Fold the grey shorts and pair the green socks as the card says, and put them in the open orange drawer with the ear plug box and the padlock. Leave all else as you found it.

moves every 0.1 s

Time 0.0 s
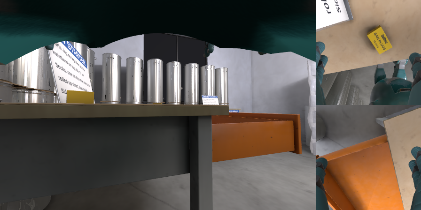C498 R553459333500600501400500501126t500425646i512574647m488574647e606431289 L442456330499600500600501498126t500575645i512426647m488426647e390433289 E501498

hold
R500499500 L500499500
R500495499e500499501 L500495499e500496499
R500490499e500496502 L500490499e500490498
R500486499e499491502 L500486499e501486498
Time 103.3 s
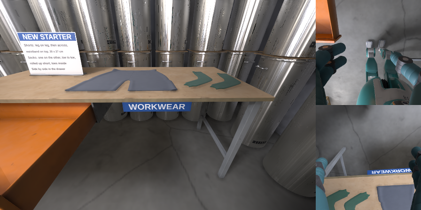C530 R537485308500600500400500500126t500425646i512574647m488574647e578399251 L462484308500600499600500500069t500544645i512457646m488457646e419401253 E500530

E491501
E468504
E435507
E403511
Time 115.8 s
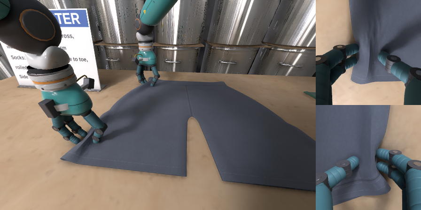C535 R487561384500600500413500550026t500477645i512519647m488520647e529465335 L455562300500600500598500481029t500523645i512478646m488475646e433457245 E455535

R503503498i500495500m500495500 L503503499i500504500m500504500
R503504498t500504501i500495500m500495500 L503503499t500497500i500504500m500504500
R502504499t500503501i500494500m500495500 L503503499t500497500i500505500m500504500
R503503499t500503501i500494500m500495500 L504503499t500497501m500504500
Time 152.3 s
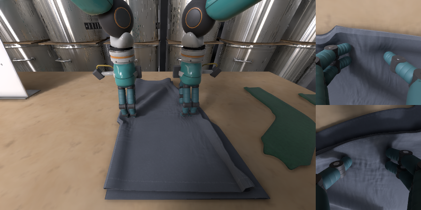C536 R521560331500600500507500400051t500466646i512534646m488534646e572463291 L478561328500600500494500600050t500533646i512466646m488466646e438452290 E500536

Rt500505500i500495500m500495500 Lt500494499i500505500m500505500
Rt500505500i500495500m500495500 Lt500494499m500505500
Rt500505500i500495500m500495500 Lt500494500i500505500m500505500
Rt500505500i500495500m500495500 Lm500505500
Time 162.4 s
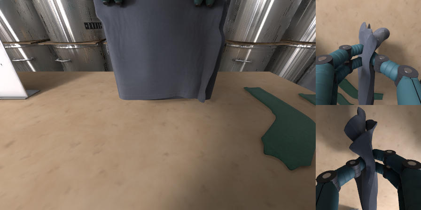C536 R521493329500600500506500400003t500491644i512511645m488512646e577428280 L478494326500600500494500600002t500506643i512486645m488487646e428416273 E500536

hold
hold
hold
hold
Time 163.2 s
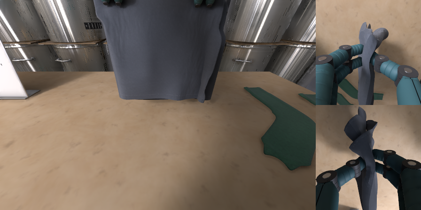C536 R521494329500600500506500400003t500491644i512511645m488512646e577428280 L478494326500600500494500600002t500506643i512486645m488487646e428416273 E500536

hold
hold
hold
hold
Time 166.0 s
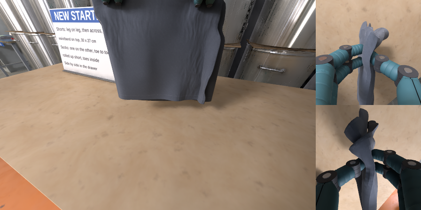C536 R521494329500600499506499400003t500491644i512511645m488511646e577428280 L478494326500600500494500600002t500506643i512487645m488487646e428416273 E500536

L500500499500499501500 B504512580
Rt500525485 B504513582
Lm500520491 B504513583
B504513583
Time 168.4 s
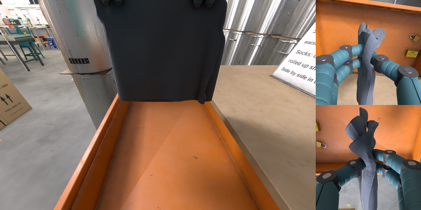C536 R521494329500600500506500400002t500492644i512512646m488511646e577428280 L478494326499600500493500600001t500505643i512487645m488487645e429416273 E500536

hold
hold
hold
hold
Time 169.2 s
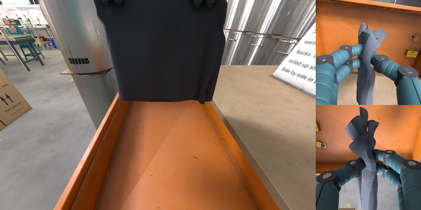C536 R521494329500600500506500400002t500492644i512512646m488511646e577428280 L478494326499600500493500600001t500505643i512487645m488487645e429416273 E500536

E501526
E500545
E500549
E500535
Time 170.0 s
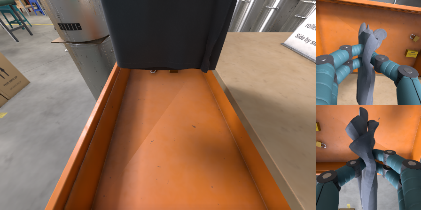C548 R521489330500600500506500400002t500492644i512512646m488511645e577424281 L478490327499600500493500600001t500505643i512487645m488487645e429412275 E500548

hold
hold
hold
R501503505501500500500 L501503505501500500500
R502507511502500500500 L502507511502500500500
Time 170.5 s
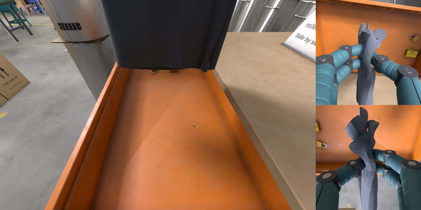C548 R521490331500600500506500400002t500492644i512512646m488511645e577425282 L478490328499600500493500600001t500505643i512487645m488487645e429412276 E500548

R503512516503500500500 L502512516503500500500
R503514520504500500500 L502514520504500500500
R503515521504499500500 L503515522504500500500
R503515522505499500500 L503515522505500500500
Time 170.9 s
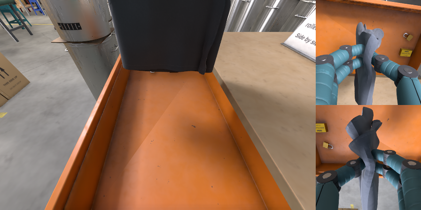C548 R522496339500600505506505400002t500492644i512512646m488511645e576429284 L479496337499600505493495600001t500505643i512487645m488487645e433417279 E500548

R503515522505500500500 L503515521505500500500
R503515521505500500500 L503514521504500500500
R503515521504500500500 L502515521504500500500
R503515521504499500500 L503515521505500500500
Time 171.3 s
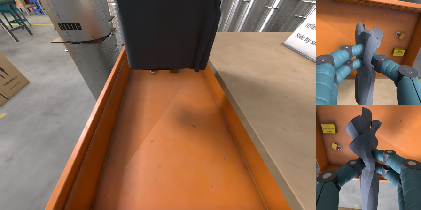C548 R523503349500599512506512401002t500492644i512512646m488511645e573434287 L480503346499599511494489599001t500506643i512487645m488487645e437423283 E500548

R503516520505499500500 L502516521505500499500
R503517520505500500500 L502517519505500499500
R502519518505500500500 L501519518505500500500
R501520517505500500500 L501520517505500500500
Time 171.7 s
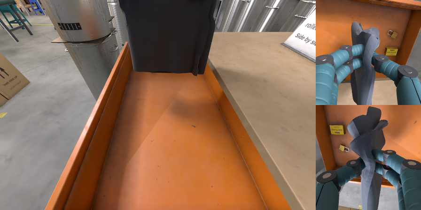C548 R525511358500598518507518402002t500492644i512512646m488511645e571440289 L482511355500598518494482598001t500506643i512487645m488487645e440430287 E500548

R500520515505500500500 L500521515504500500500
R500522515505500500500 L500522514504499500500
R500522514504500500500 L499522514505499500500
R500522513504500500500 L499522514505500500500
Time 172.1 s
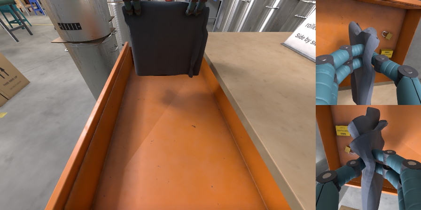C548 R524520365500597524507524403002t500492644i512512646m488511645e568447291 L482520362499597524493476597001t500506643i512487645m488487645e443438289 E500548

R500523512505500500500 L500522512505500500500
R501523510505500500500 L500523510505500500500
R501523506504500500500 L500523506504500500500
R500523502504500500500 L500523502503500500500
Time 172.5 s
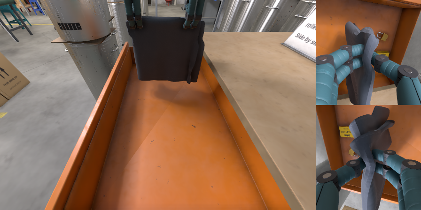C548 R525530369500595530507530405002t500492644i512511646m488511645e566453292 L482530366499595531493469595001t500506643i512487645m488487645e445445291 E500548

R500523496503500500500 L500523496503500500500
R500520491503500500500 L499520491503500500500
R501517486503500500500e507496499 L500517486503500500500e495497499
R501515481502500500500e508492498 L500514482e493496499
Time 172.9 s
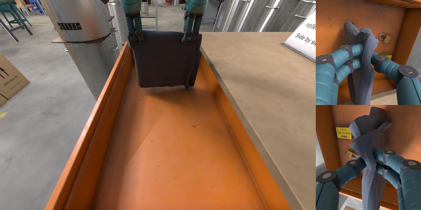C548 R524540366500594535506535406002t500492644i512511646m488511645e568455292 L482540363499594535494465594001t500506643i512487645m488487645e444446291 E500548

R500512478502500500500 L500512479502500500500e492493499
R500510476 L500511476502500500500e492492499
R501510475501500500500 L500510475502500500500e492493499
R501510475502500500500 L500509476e493495499
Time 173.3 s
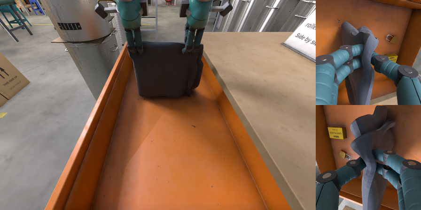C548 R525545356500593537506537407002t500492644i512511646m488511645e572451291 L482545353499593537494463593001t500506643i512487645m488487645e441443291 E500548

R500512475 L500512475501500500500e492499500
R500512476501500500500 L500513476502500500500e491502500
R500513476502500500500 L500514476e491505501
R500513477 L500513477501499500500
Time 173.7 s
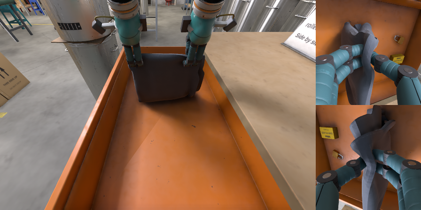C548 R525550345499592540506539408002t500492644i512511645m488511645e574449290 L482550342500592539494461592001t500506643i512487645m488487645e437444291 E500548

R500511482501500500500 L500511482501499500500
R501506489 L500506489
R501503494 L500503494
R500501498 L500501498500500500500
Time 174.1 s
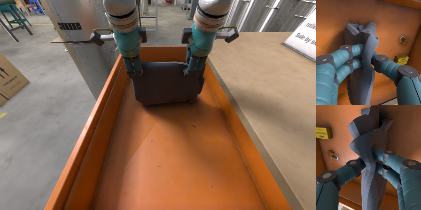C548 R525553340499592540506540409002t500492644i512511645m488511645e575450291 L482553337499592540493460591001t500506643i512487645m488487645e437444291 E500548

hold
hold
hold
hold
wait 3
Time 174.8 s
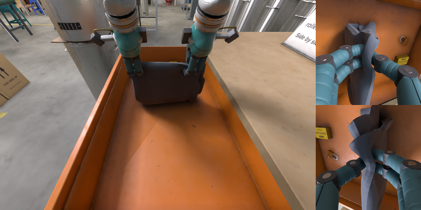C548 R525553340499592540506540409002t500492644i512511645m488511645e575450291 L482553337499592540493460591001t500506643i512487645m488487645e437444291 E500548

R500502495501500500500 L500502495
R500504491 L500504491501500500500
R501505487501500499500 L499505487
R501506484502500499500e500501499 L499506484502500500500
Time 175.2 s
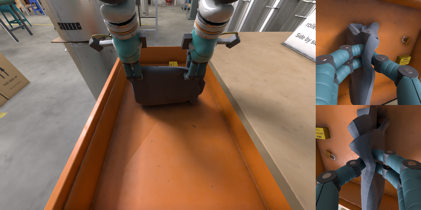C548 R525555335500591541507541409002t500492644i512511645m488511645e576451291 L482555333499591541493459591001t500506643i512487645m488487645e437445291 E500548

R501507482e501502499 L500508482
R500507482501500500500e502504500 L500508481501500500500
R501509482501500500500e503507501 L500509481501500500500
R501507482502500500500e503507500 L500507483
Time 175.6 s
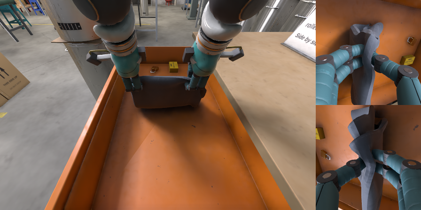C548 R525559327500590543507543410002t500492644i512511645m488511645e576453290 L482559324500590543494457590001t500506643i512487645m488487645e436447292 E500548

R500506482e503506500 L500507483502500500500
R500507483501500500500e502508500 L500508482
R501510482501500500500e501510501 L500510482501500500500
R500509484502500500500 L500508484
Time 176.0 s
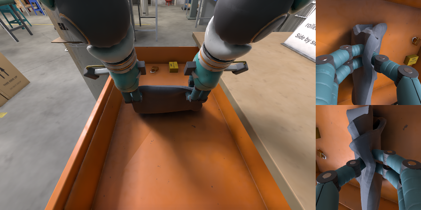C548 R525563320500589545506545411002t500492644i512511645m488511645e577456291 L482563317499589545494455589001t500506643i512487645m488487645e436451292 E500548

R500510484 L500510483501500500500
R500510484502500500500 L500511485502500500500
R501511485 L500512485502500500500
R501513485502499500500 L500512485502500500500e503514501
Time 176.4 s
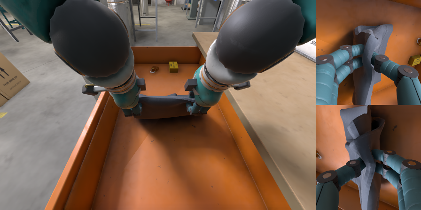C548 R525567313500588547506547412002t500492644i512511645m488511645e578462291 L482568310500588547494453588001t500506643i512487645m488487645e436457293 E500548

R500513486 L500513485502500500500e503515501
R500514486502500500500 L499514486502500500500e497521500
R501513486 L499514486e491525499
R501513486502500499500 L499514486502500500500
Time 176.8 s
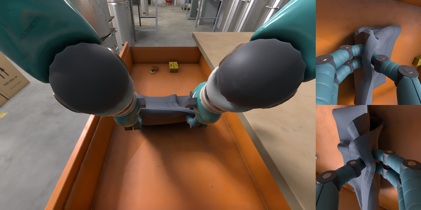C548 R525573307500587549507549413002t500492644i512511645m488511645e577469291 L482574304500587549494451587001t500506643i512488645m488487645e436466293 E500548

R500514487502500499500 L499514487502500500500
R501514487502500500500e496516499 L500514487502500500500
R501514487e496515499 L500514487502500500500
R501514487502500500500e496518498 L499514486502500500500
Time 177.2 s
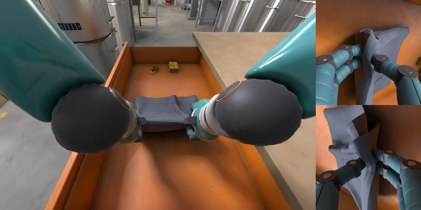C548 R525580301500586552507552415002t500492644i512511645m488511645e576476290 L482580298500585552494448585001t500506643i512488645m488487645e437474292 E500548

R501514487503500500500e497519497 L499514487502500500500
R500514487e496519497 L500514487502500500500
R501515488502500500500e496519496 L500515487502500500500
R501515488503500500500e496520495 L499516488503500500500
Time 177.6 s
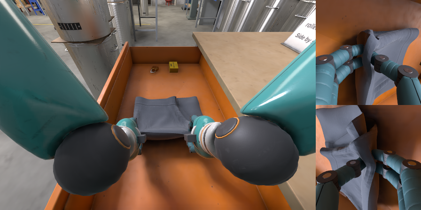C548 R525586296500584555507555417002t500492644i512511645m488511645e574484289 L482586293500584555494446584001t500506643i512488645m488487645e439483291 E500548

R500515488503500500500e491517496 L499515489503500500500
R500516487502500500500e477508501 L500515488502500500500
R501512491e472500504 L499512490502500500500
R501507495501500500500e478498503 L499508493
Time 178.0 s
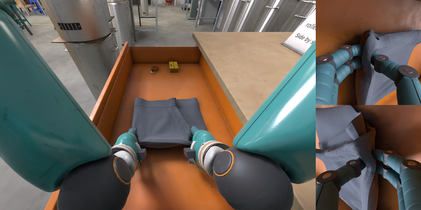C548 R525592291499582557507557418002t500492644i512511645m488511645e566488289 L482592288500582558494443582001t500506643i512488645m488487645e441491288 E500548

R501504497e488499501
Re496500500 L500501499
hold
hold
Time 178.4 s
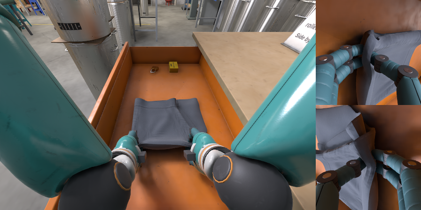C548 R525593291499582558507557418002t500492644i512511645m488511645e563488289 L482593288500582557494443582001t500506643i512488645m488487645e441492288 E500548

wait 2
Rm500480491
Rt500515491i500488494m500488494 Lt500487492i500511496m500512495
Rt500496499i500504499m500504499 Lt500506499i500497500m500497499
Rt500482501i500514501m500514501 Lt500521502i500487502m500487501
Rt500480502i500516502m500516502 Lt500523502i500484501m500485501
Rt500483502i500513502m500513502 Lt500518502i500488501m500487501
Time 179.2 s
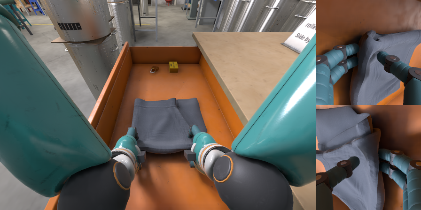C548 R526593291500582558507557418032t500475645i512524647m488524647e563488289 L482593288500582557494443582032t500525645i512476646m488476646e441492288 E500548

Rt500493501i500506501m500506501 Lt500507501m500495501
Rt500499500i500501500m500501500 Lt500501500i500499500
hold
Lt500499500
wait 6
R500500498498500500500 L500500498498500500500
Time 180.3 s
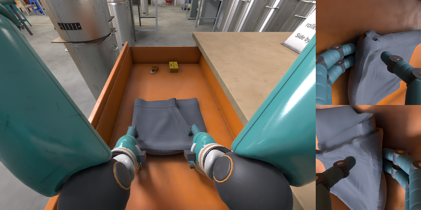C548 R526593291500582557507557418039t500471646i512527647m488527647e563488289 L482592288500582557494443582038t500528646i512473646m488473647e441492288 E500548

R500500496496500500500e508500499 L500501496496500500500
R499500494494500500500e512500499 L500501495494500500500
R499501492492500500500e511498499 L500501493492500500500e490498500
R500501492491500500500e507495501 L500501492491499500500e487500500
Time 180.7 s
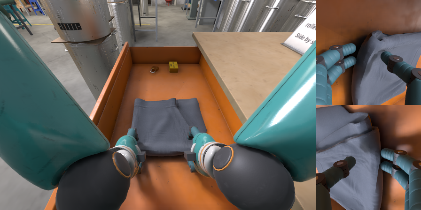C548 R525593288500587549507549413039t500471646i512527647m488527647e567488289 L482593285500587549494451587038t500528646i512473646m488473647e439491288 E500548

R499500492491500500500e504493502 L500501492491499500500e488500500
R499500492492500500500 L500501492492500500500
R499499492492500500500 L500499492492500500500
R500500491491501500500 L501499491491500500500
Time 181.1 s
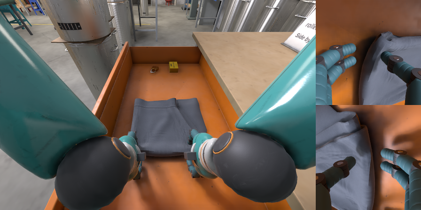C548 R525593284500593537507537407039t500471646i512527647m488527647e569485290 L482593281499593537493463593038t500528646i512473646m488473647e435490289 E500548

R500500491491500500500 L501500491491500500500
R500499491492500500500 L500500491492500500500
R500498490492500500500 L500499490492500500500
R500498490492500500500e498491502 L500498490492500500500
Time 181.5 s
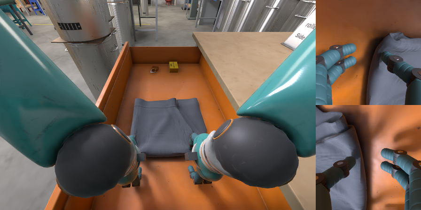C548 R525593279500597525507525403039t500471646i512527647m488527647e570482290 L482593276499597525493475597038t500528646i512473646m488473647e434487289 E500548

R500497490493500500500e498491502 L500497490493500499500
R500496490494500500500e499492501 L500496491494500499500
R500496491494500500500 L500495491494500500500
R500494493495500500500 L501493493495500500500e502491503
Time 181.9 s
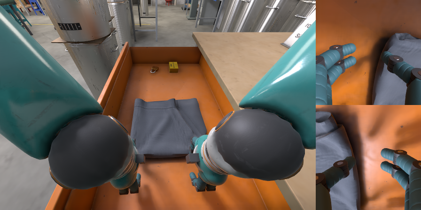C548 R525591275500599516507516402039t500471646i512527647m488527647e569479291 L482591272500599516493484598039t500529646i512473646m488473647e433485290 E500548

R500492495496500500500 L501493494496500500500
R500490498497500500500 L500491497
R500490500 L500489501499500500500
R500489500499500500500 L499489501498500500500
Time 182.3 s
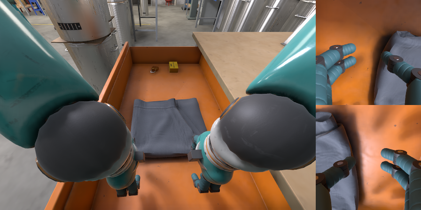C548 R525587274500599513506513401039t500471646i512527647m488527647e570474292 L482587271500599513493487599038t500529646i512473646m488473647e432481291 E500548

R500489500498500500500 L500489501
R500489502e498485501 L500488501499500500500
R500488502499500500500e498485501 L500489501498501500500
R500488501498500500500 L500489502
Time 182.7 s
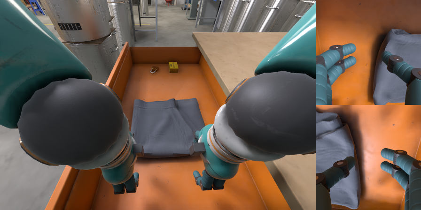C548 R525582274500599511506511401039t500471646i512527647m488527647e570469292 L482582272500599511494489599038t500529646i512473646m488473647e431476291 E500548

R500490501 L500489501499500500500e501488502
R500491501499500500500 L500491501499500500500
R500493501 L500494501499500500500
hold
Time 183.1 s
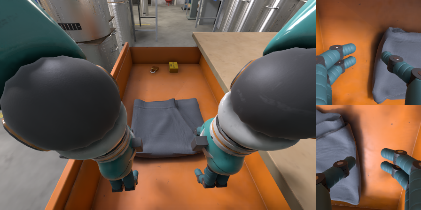C548 R525578275500600509506509401039t500471646i512527647m488527647e570465292 L482579272500600509493491599038t500529646i512473646m488473647e431472292 E500548

L500499500
hold
hold
R500489502499502500500 L500490504499504500500
R500476505498504500500e502474499 L500479508498509501500
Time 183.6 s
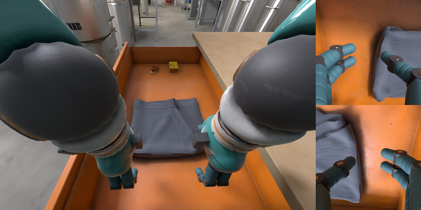C548 R525575275500600508504508400039t500471646i512527647m488527647e571463292 L482575273500600508498492600038t500528646i512473646m488473647e431470292 E500548

R500463509498505500500e504461497 L501469511498513501500
R500456509497507500500e507455494 L500463513497516501500
R499451510497508500500e510453490 L501459514496518501500
R500452510497508500500e512455487 L501460514496518501500
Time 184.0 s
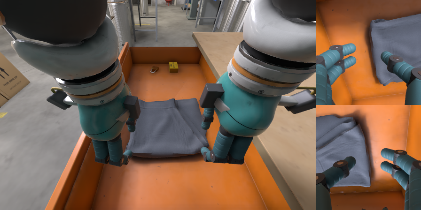C548 R525555280501600505494505400039t500471646i512527647m488527647e574444289 L482559279500600504522496597038t500528646i512473646m488473647e430452291 E500548

R503455510496507501500e515460485 L504463513497518501500
R506458511496507501500 L507466512497518501500
R514465513498508500500 L511472510498518501500
R523471514499508500500 L515476508499519500500
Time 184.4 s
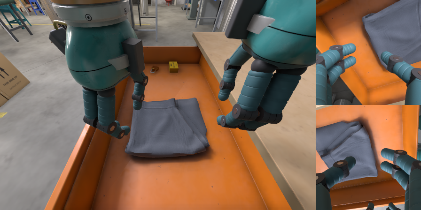C548 R530538285500600501482501402039t500471646i512527647m488527647e583429282 L486545283500600500548500588038t500528646i512473646m488473647e430438289 E500548

R532481515499507500500 L518482506500519500500
R540488516499507499500 L521486505500518500500
R544492517500508499500e536497476 L523487505500518500500e517495500
R545493517500508500500e539503474 L524487504500518500500
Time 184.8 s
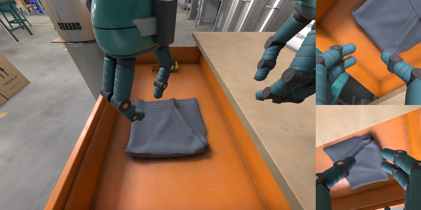C548 R547532292500600500471500404039t500471646i512527647m488527647e599426272 L495539286500600500570500571038t500528646i512473646m488473647e435435288 E500548

R546493517500507500500e540510473 L524488504500518500500
R546493517500507500500 L523489504500518500500
R546494517500508499500 L523488504500518500500
R546493518500508499500e527511475 L523487504500518500500
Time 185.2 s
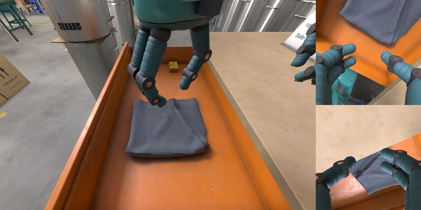C548 R568529300500600500460500408039t500471646i512527647m488527647e615430261 L506533288500600500587500550038t500528646i512473646m488473647e442435289 E500548

R546493517500507500500 L523488504500518500500
R546493517500507500500 L524488504500518500500
R546493518500508499500 L524488504500518500500
R545493518500508499500 L523488505500518500500
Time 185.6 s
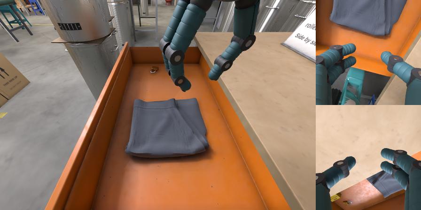C548 R588526307500600499450499414039t500471646i512527647m488527647e623434251 L516528289499600500597501524038t500528646i512473646m488473647e449436288 E500548

R545494517500507500500 L523488504500518500500
R544494516500507500500 L522488504500518499500
R536495513501506499500 L518491503501514499500
R524496509501504499500e500500500 L512494502500509500500
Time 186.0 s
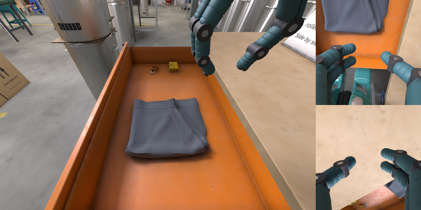C548 R605524314500600500442500419039t500471646i512527647m488527647e626436248 L525524291500600500600500501038t500528646i512473646m488473647e455438288 E500548

R511498505e499499501 L506496501500505500500
R503499502e499497500
Re499498501
hold
